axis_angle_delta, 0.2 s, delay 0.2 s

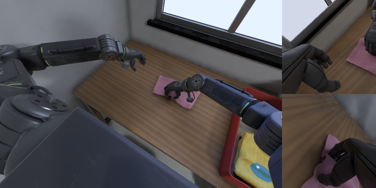R 520 92 17, 2 0 -100, 0 100 0, 40, tips 13 15 104, 17 66 105, 3 68 105, -11 68 102, -23 69 92. L 484 283 174, 15 -14 -98, -95 25 -18, 39, tips 12 -13 105, 18 -65 105, 3 -65 106, -11 -65 102, -23 -67 92. Base. Head 32 57. Camera 112 39 613, 46 29 -84, 53 -85 0

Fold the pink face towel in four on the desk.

right position: 0.0 0.0 -0.2; rotation: -0.88 0.43 0.19 0.2; gripper: 5.8; thumb: 0.0 -1.1 0.0; index: 0.1 0.8 0.0; middle: 0.1 0.5 0.0; ring: 0.0 0.3 0.0; little: 0.0 0.3 -0.1
left position: 0.0 0.0 0.0; gripper: 3.9; thumb: 0.0 -0.1 0.0; index: 0.0 0.0 0.0; middle: 0.0 0.1 0.0; ring: 0.0 0.0 0.0; little: 0.0 0.1 0.0
base: 0.0 0.0 0.0
